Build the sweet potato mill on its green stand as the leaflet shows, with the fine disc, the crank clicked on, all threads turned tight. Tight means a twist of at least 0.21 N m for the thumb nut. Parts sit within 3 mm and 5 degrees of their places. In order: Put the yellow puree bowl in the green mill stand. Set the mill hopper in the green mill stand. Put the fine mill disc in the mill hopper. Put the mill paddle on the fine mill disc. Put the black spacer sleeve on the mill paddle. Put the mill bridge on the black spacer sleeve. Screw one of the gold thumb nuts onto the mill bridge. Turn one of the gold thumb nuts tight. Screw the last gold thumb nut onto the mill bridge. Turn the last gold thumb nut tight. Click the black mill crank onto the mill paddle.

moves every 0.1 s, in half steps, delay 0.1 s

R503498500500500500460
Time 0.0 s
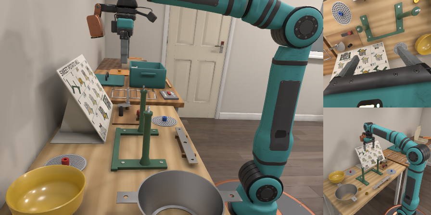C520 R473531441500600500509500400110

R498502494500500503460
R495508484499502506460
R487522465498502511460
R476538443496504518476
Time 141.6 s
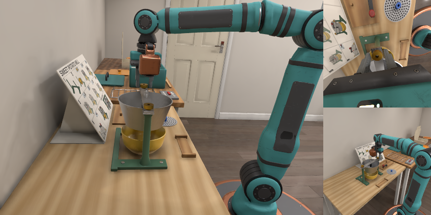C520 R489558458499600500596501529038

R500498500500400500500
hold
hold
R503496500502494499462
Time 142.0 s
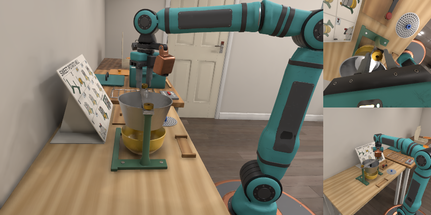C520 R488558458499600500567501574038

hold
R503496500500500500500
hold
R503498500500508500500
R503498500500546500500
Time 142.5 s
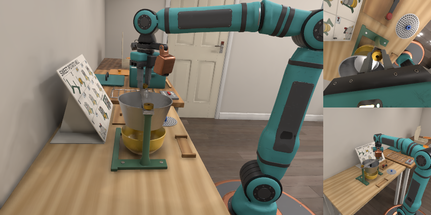C520 R488558458499600500566500575027

R503498500500588500500
R503496500500622500500
R502496499500636500500
R502496499498642501500
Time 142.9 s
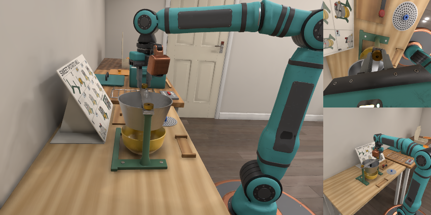C520 R489558458500600500589500545027

R502496499498642501500
R502496499498642501500
R499496498498642501500
R499496498498642501500
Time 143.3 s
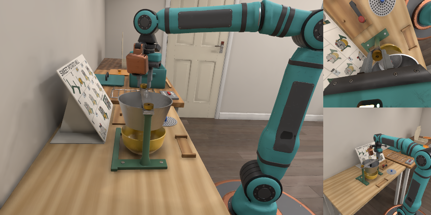C520 R489558458500600501594500467027

R499496498498644501500
R497496500500644503500
R497496500500644503500
R497496500500642503500
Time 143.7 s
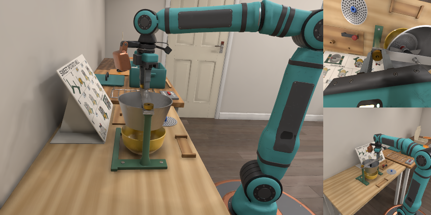C520 R489558458500600500540500409027

R497496502500642503500
R497496502500642503500
R497496502501642502500
R497496502501642502500
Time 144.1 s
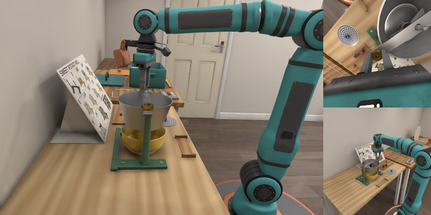C520 R489558457500600500462500408027

R498496504501642502500
R498496504501644502500
R498496504501644502500
R499496506501644502500
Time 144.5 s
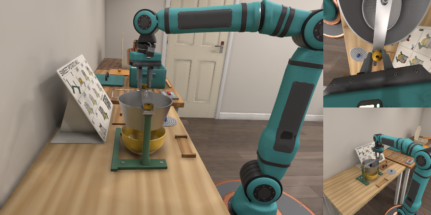C520 R489558457500600499407500464027

R499496506501634502500
R501496504501598502500
hold
hold
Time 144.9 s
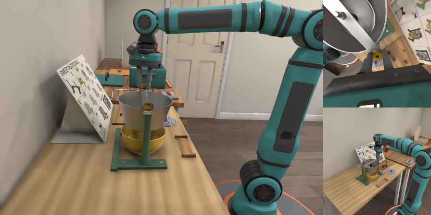C520 R489558457499600499407500536027

hold
hold
hold
R501496504502504499511
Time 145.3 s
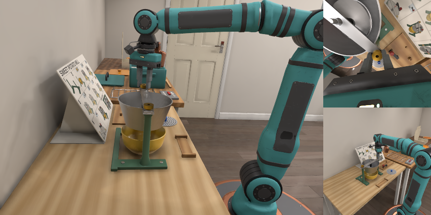C520 R489558457499600500410500544027

hold
hold
hold
R502492499
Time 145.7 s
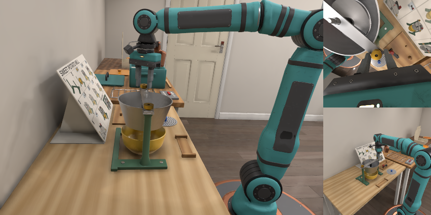C520 R488558458500600500411500545038

R503480500
R502460503
R502436509500498500500
R499444528500490500506
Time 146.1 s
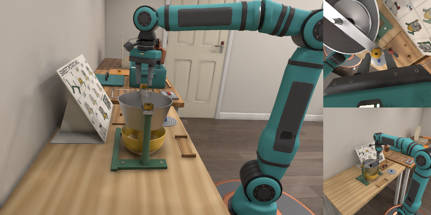C520 R488554458500600500411500545038

R494480559500478500500
R490528584500468500500
R488562598500464500500
R486580599500464500500
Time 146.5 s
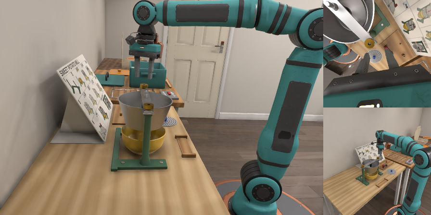C520 R487552468500600500406500534044

R488586598501466502500
R488588598501466502500
R488588598503464500500
R489588597502464499500
